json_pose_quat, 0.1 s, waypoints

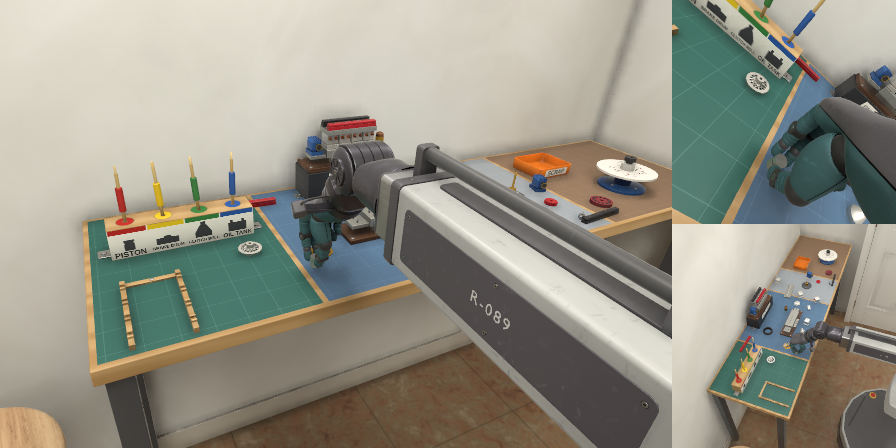R 631 175 41, -1 0 -100, 96 27 -1, 8, tips 16 36 121, 23 60 122, 6 58 123, -8 30 73, -17 31 65. Base. Camera -29 282 475, 86 -18 -48, -18 -98 4
{"arm": {"position": [0.631, 0.175, 0.041], "rotation": [0.003, -0.605, -0.796, 0.003], "gripper": 0.008, "thumb": [0.016, 0.036, 0.121], "index": [0.023, 0.060, 0.122], "middle": [0.006, 0.058, 0.123], "ring": [-0.008, 0.030, 0.073], "little": [-0.017, 0.031, 0.065]}, "base": [0.000, 0.000, 0.000]}

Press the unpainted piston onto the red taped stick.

{"arm": {"position": [0.632, 0.176, 0.105], "rotation": [0.000, -0.602, -0.799, 0.002], "gripper": 0.000, "thumb": [0.016, 0.050, 0.115], "index": [0.022, 0.053, 0.120], "middle": [0.006, 0.048, 0.119], "ring": [-0.008, 0.029, 0.068], "little": [-0.016, 0.030, 0.059]}}
